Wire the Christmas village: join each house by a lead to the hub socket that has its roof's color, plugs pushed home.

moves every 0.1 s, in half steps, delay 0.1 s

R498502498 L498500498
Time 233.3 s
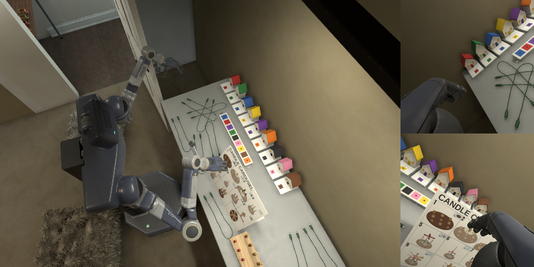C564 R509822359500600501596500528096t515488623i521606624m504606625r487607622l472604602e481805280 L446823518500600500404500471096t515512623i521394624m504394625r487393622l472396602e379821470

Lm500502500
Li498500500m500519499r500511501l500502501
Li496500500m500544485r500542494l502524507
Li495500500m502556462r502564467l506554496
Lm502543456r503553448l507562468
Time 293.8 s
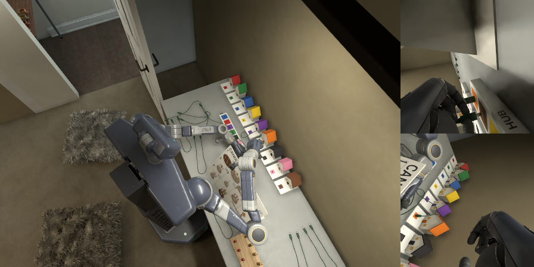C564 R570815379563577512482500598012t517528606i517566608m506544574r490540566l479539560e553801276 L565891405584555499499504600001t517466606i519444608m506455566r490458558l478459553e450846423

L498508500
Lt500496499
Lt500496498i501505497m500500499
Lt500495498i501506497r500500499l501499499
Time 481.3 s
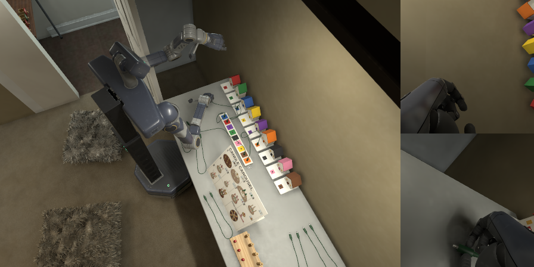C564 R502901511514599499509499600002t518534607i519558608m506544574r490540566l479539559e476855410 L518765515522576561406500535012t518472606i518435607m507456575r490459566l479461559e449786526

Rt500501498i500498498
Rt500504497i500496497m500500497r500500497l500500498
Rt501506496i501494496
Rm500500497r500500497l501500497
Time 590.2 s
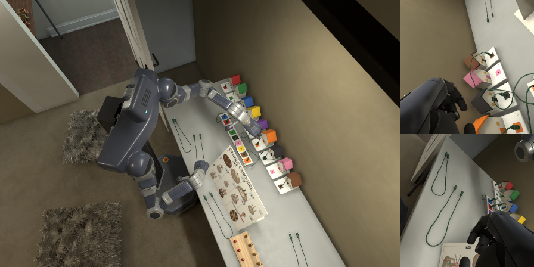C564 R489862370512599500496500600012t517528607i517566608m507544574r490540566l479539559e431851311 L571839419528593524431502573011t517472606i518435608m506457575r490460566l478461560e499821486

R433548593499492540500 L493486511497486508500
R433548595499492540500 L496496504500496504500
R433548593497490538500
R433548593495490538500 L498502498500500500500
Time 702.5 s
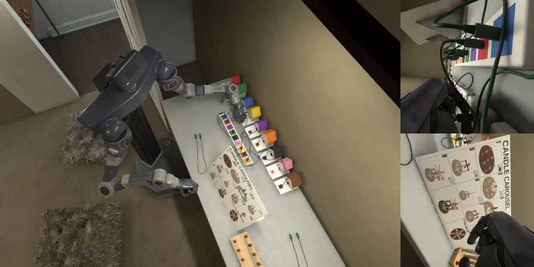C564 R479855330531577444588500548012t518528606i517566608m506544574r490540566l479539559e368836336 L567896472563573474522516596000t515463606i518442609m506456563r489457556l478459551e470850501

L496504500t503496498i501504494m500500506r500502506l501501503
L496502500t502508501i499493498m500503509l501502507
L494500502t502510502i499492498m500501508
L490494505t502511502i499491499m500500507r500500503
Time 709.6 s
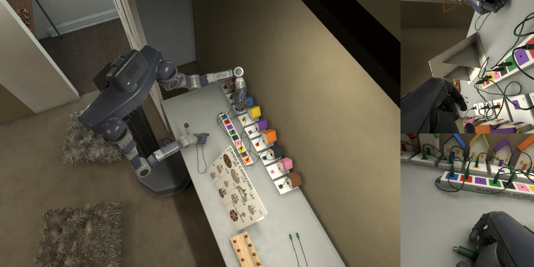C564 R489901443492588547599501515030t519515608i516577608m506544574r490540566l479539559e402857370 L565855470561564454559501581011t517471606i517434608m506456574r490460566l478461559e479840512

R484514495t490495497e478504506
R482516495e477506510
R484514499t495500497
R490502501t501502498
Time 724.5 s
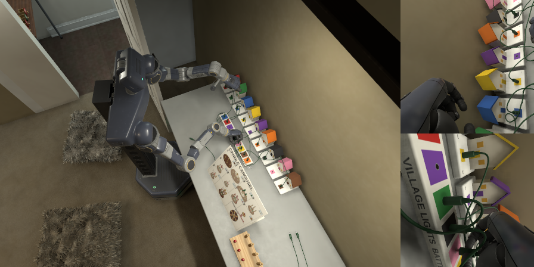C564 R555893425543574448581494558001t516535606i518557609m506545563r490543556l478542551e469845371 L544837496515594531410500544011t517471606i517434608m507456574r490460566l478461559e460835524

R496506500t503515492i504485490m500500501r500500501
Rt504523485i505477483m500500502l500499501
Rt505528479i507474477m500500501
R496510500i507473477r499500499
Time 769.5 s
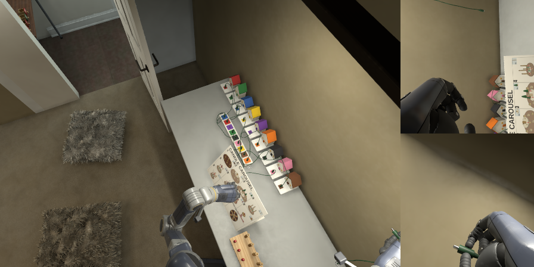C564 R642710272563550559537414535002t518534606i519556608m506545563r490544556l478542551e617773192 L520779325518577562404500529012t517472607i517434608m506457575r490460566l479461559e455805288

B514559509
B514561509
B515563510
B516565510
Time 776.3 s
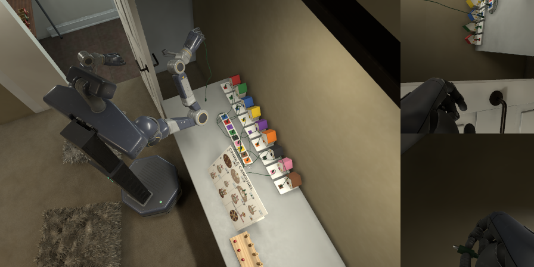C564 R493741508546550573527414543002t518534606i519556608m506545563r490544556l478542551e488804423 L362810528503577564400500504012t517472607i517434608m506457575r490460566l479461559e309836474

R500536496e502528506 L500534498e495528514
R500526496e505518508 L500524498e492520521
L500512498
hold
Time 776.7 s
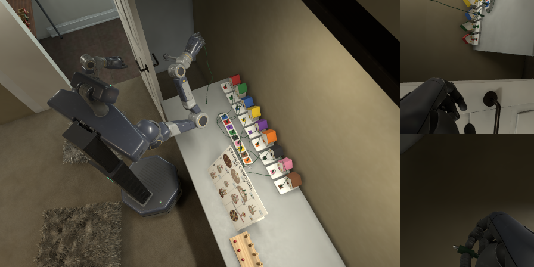C564 R493746508546550573527414543002t518534606i519556608m506545563r490544556l478542551e489809424 L362815528503577564400500504012t517472607i517434608m506457575r490460566l479461559e308841476

hold
hold
hold
hold
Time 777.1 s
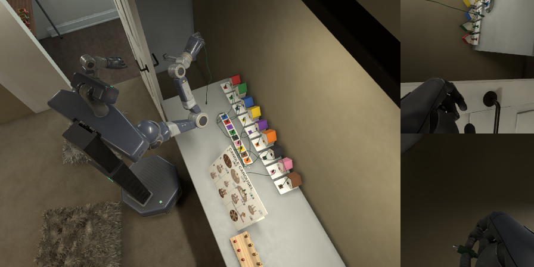C564 R493746508546550573527414543002t518534606i519556608m506545563r490544556l478542551e489809424 L362815528503577564400500504012t517472607i517434608m506457575r490460566l479461559e308841476

hold
hold
hold
R500534496
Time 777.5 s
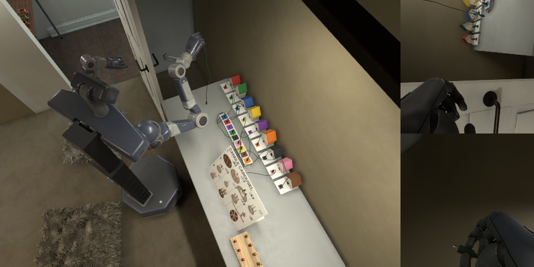C564 R493746508546550573527414543002t518534606i519556608m506545563r490544556l478542551e489809424 L362815528503577564400500504012t517472607i517434608m506457575r490460566l479461559e308841476

R503568492496502498500
R515594483486504497500
R526608472478506496500e500552450
R533614463471510494500t501506497e502546446
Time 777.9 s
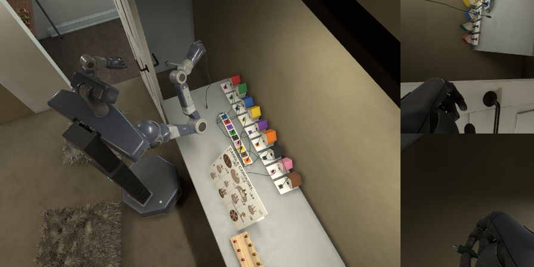C564 R496765505549556566526418550002t518534606i519556608m506545563r490544556l478542551e487822415 L362815528503577564400500504012t517472607i517434608m506457575r490460566l479461559e308841476

R537612459467512494500e498538450
R539608459465514495500t501507496i501494497e496532454
R539606457463516495500t501508496i501493497e497526458
R541604455462518495500t501507497i501494497e495522464
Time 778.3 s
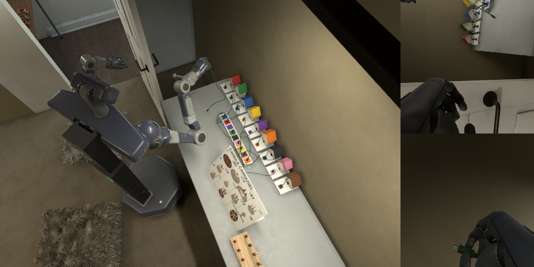C564 R505789495558568545529431566001t519535606i519556608m506545563r490544556l478542551e485831404 L362815528503577564400500504012t517472607i517434608m506457575r490460566l479461559e308841476

R543602455462520495500t501508496i501493496e494520470
R545602456462522497500t501509496i502492496e494516474
R545602456462524497500t501506497i501495497e492514479
R545602454462524497500t500507497i501494497e491514483
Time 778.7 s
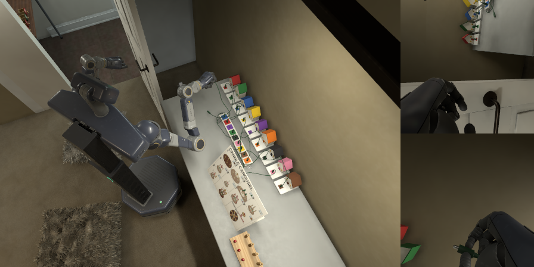C564 R515812484565575514540452578001t519535606i519556608m506545563r490544556l478542551e483836397 L362815528503577564400500504012t517472607i517434608m506457575r490460566l479461559e308841476

R545602454464526497500t500505498i500495498e491514485
R545600456464528497500
R545602456464528497500
R545604456466528497500t501506497i501495497
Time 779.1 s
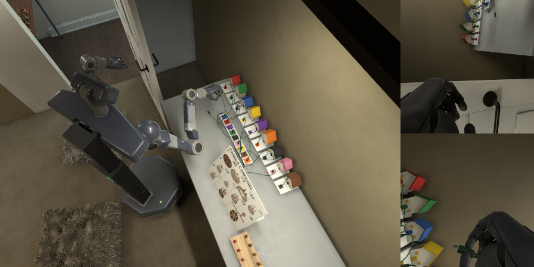C564 R525834473565573479555473579001t518534606i518556609m506545563r490544556l478542551e480840394 L362815528503577564400500504012t517472607i517434608m506457575r490460566l479461559e308841476

R545604458466530497500t501505498e494504504
R543606461468530496500t501506497e499498510
R541606461470528496500
R539604463474526498500t500507497i501494497
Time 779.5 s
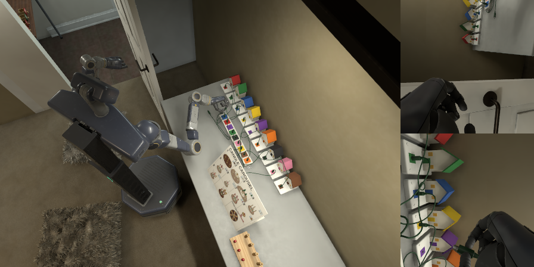C564 R534857463558562448572490569001t519534606i518556608m506545563r490544556l478542551e478841395 L362815528502577564400500504012t517472607i517434608m506457575r490460566l479461559e308841476

R534598467478524498500t500508496i501493496
R522580478486516499500t501509496i502492495
R511556487494508498500t501510495i502491494
R504528494498504500500t501511495i502490494
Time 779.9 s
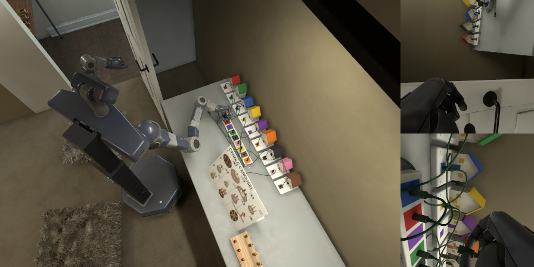C564 R540874458551555434580497560001t518535606i519556608m506545563r490544556l478542551e476841399 L362815528502577564400500504012t517472607i517434608m506457575r490460566l479461559e308841476

R500510498t501508496i501493496 L498502496
Rt501505498i501495498
hold
hold
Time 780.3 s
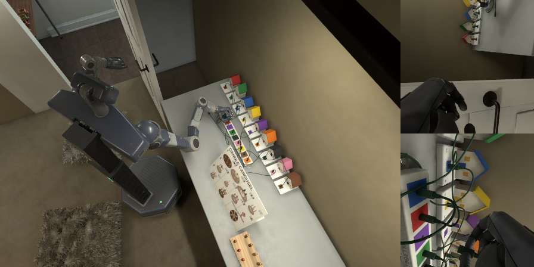C564 R540875458551555433581498559001t519535606i519556609m506545563r490544556l478542551e476841400 L362815528502577564400500504012t517472607i517434608m506457575r490460566l479461559e308841475

Ri501495497
hold
hold
hold
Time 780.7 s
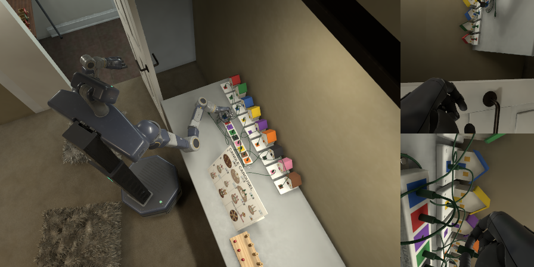C564 R540875458551555433580498559001t519535606i519556608m506545563r490544556l478542551e476841400 L362815528502577564400500504012t517472607i517434608m506457575r490460566l479461559e308841476

R506520496498500500500
R514542493498502502500t500504498m500500501r500499500
R515556491498502504500r500499501
R514560493498502504500i500496498m500499502l501499501
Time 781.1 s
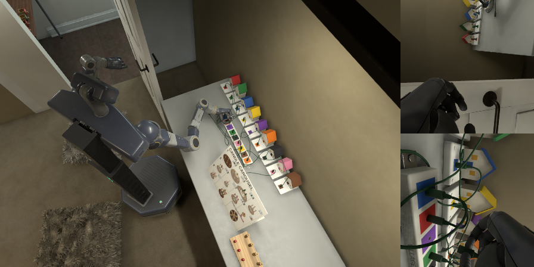C564 R542882456549555432581500558001t519534606i519556608m506545563r490543556l478542551e475841401 L362815528502577564400500504012t517472607i517434608m506457575r490460566l479461559e308841476

R508550495
R502532498500500500500t500505498i501495498r500500501
R500516498t499504499i501496498
Rl500500501
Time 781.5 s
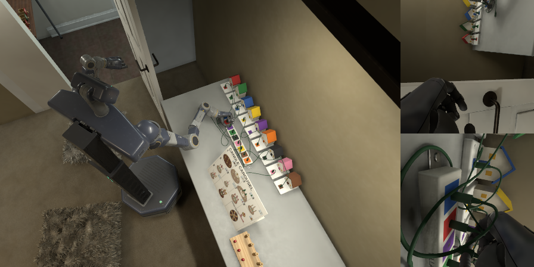C564 R543890456548554431582501558001t518534607i519556609m506544565r490542558l478541552e474841403 L362815528502577564400500504012t517472607i517434608m506457575r490460566l479461559e308841476

Rt500504498m500500501
R500502498
hold
hold
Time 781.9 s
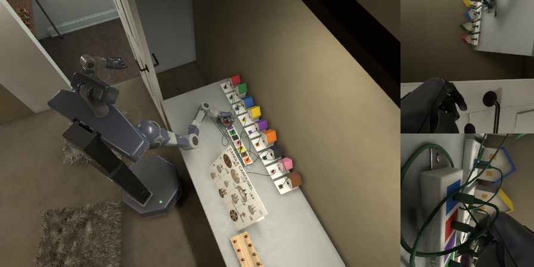C564 R543890456548555431581501558001t518534607i519556609m506544565r490543558l478541553e474841403 L362815528502577564400500504012t517472607i517434608m506457575r490460566l479461559e308841476

hold
hold
R500508498
R500514498
R500514498
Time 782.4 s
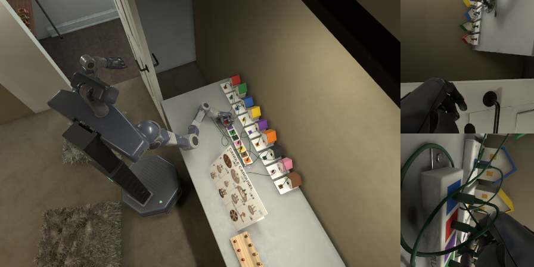C564 R543891456548555431582501558001t518534606i519556609m506544565r490543558l478541553e474841404 L362815528503577564400500504012t517472607i517434608m506457575r490460566l479461559e308841476

R500510500
Rr500499501
Rt501505498i501495497
R500504498t501506498i501494497m500501499r500500499l500500499
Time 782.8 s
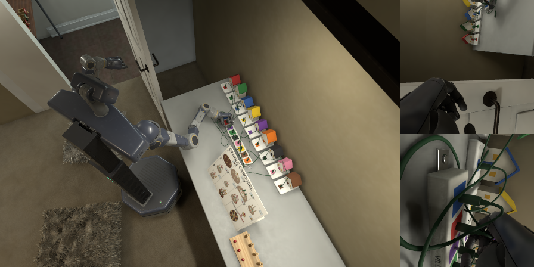C564 R543892456548555431582501558001t518534606i519556609m506544565r490542558l478541553e474841404 L362815528503577564400500504012t517472607i517434608m506457575r490460566l479461559e308841475

Rt501506497i501493496m500501498
Rt501508497i501492496l500501498
R498504498510500505500r499501498e507500483
R496504498523500510500m500500499
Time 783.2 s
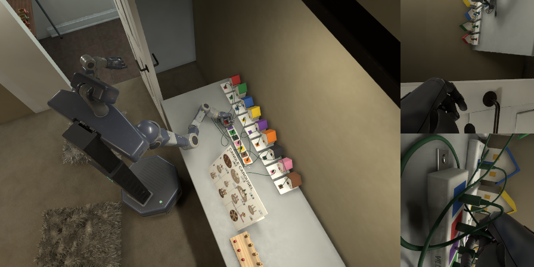C564 R543892456548556432582501558001t517535606i518556608m506545564r490542557l478542551e475841403 L362815528503577564400500504012t517472607i517434608m506457575r490460566l479461559e308841476

R496504498527498512500t501508496
R496504498525498510500
R498504498521500508500
R496504500514500505500
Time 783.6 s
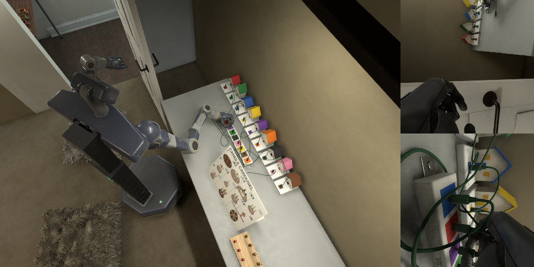C564 R542893456544570444581496558001t517535606i518556609m507545563r489543556l478542551e474844396 L362815528503577564400500504012t517472607i517434608m506457575r490460566l479461559e308841476

R496504500508500503500
hold
hold
R496506500500498500500
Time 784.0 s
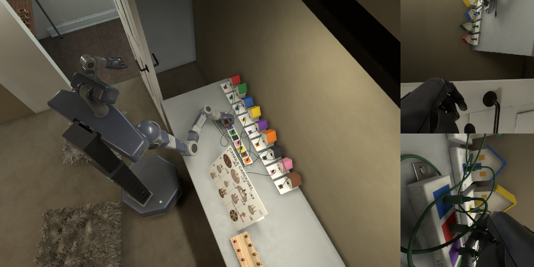C564 R542893457542574448581494558001t517535606i518556609m507545563r489543556l478542551e473845395 L362815528502577564400500504012t517472607i517434608m506457575r490460566l479461559e308841476

Rt502515492i503485490m500500501r500500501l501499501
R496506500t504524485i505478483
R496506500t505528479i507474477
R494510500502500500500t505528479i506473477
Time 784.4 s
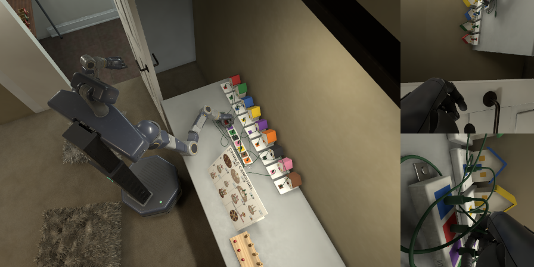C564 R542893457543574448581494558001t516535607i519557609m506545564r490543557l478541552e473845395 L362815528502577564400500504012t517472607i517434608m506457575r490460566l479461559e308841476

R494514500504500498500i507473476m500500499r500500499l500501499
R496518498
R496520498502498498500t506528479i507472476
R496520500502498496500
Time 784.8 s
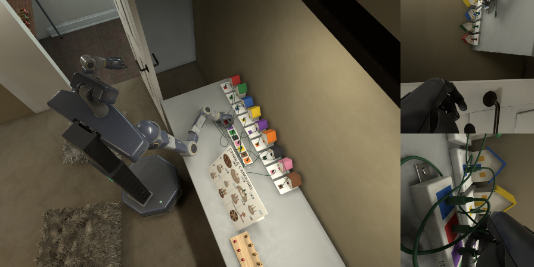C564 R542894457544574449581492558000t516536606i518557609m507545563r490543556l478542551e472845394 L362815528503577564400500504012t517472607i517434608m506457575r490460566l479461559e308841476

R496520500504500498500
R496524500504500500500
R496526500502500500500
hold
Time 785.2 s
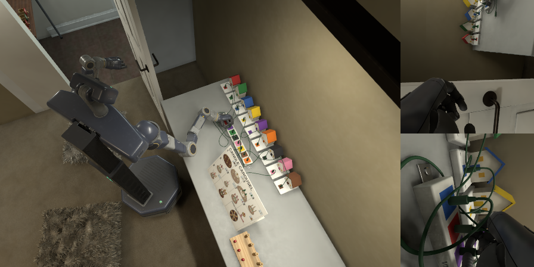C564 R542895457547574451581488558000t515536606i518558609m507545563r490543556l478542551e471846394 L361815528503577564400500504012t517472607i517434608m506457575r490460566l479461559e308841476

hold
hold
R496516500t507527480i507472476
R496508498t505519488i505480485m500499503r500499502l501499502
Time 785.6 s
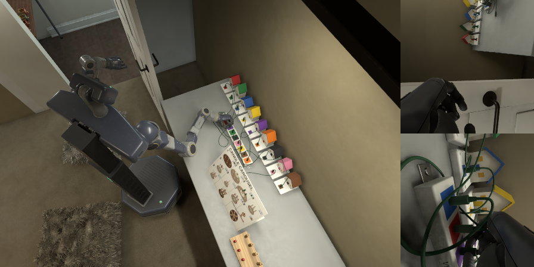C564 R542895457547574451581487558000t515537606i518558610m507545563r490543556l478542551e471846394 L361815528503577564400500504012t517472607i517434608m506457575r490460566l479461559e308841476

R498506500t503503497i501496494m500498507r500498506l501497504
R496504500t503493502i500507498m500499507r500499506l500499506
R494500502t503490502i499509498m500500505r500499505l500499504
R492494505t502489503i499510500m500500503r500500504
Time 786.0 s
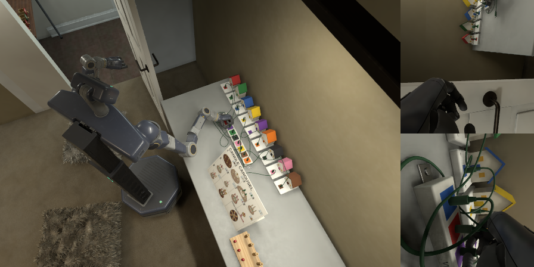C564 R541895457546574451581488558003t517534606i518560607m507543569r490541561l478540555e471846394 L362815528502577564400500504012t517472607i517434608m506457575r490460566l479461559e308841476

R485480511t500495499i499504500m500500505r500500504l500500502
R476466522t500500498r500500504
R466452533
R461446539t500501500r500499501l501500501
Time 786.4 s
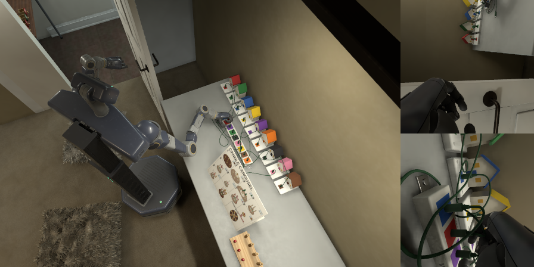C564 R537889461546574451581488558013t518527606i517567607m507543574r490541566l478540558e471846396 L362815528502577564400500504012t517472607i517434608m506457575r490460566l479461559e308841476

R461450539i500499500e512484529
R465458535i500498500e512484529
R472472524l500499501
R485484511
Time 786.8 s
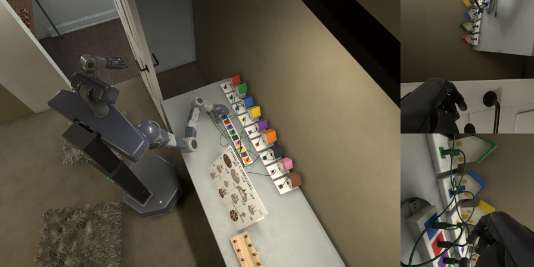C564 R530879469546574451580488558012t518527607i517566608m507543575r490540566l479540558e473843401 L362815528502577564400500504012t517472607i517434608m506457575r490460566l479461559e308841476

R494494502
hold
hold
Rl501500500
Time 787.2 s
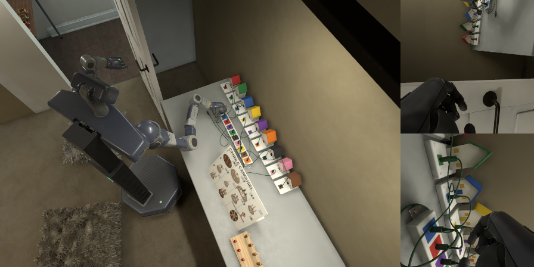C564 R528877471546574451581488558012t518527607i517566608m507543575r490540566l478539559e473843402 L362815528502577564400500504012t517472607i517434608m506457575r490460566l479461559e308841476

hold
R500488500506500504500t500501500
R498466502517502511500
R494446502528502520500
R490434505538502529500
